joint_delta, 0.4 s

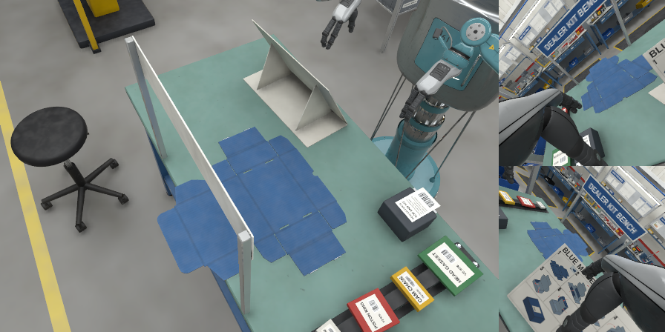R joints 56 51 -20 139 61 -115 54, 397 -261 320, 0 0 -100, 100 0 0, 96, tips 15 -12 123, 21 106 124, 4 106 125. L joints 94 28 -71 117 59 -103 80, 463 78 321, 0 0 -100, -100 0 0, 96, tips 15 12 123, 21 -106 124, 4 -106 125. Torso joints 351. Base. Camera 1321 325 1135, -38 -41 -83, -74 67 0

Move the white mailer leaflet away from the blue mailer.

R498501502499501501499500t500500500i500500500 L500498500498500499500500 B601508434
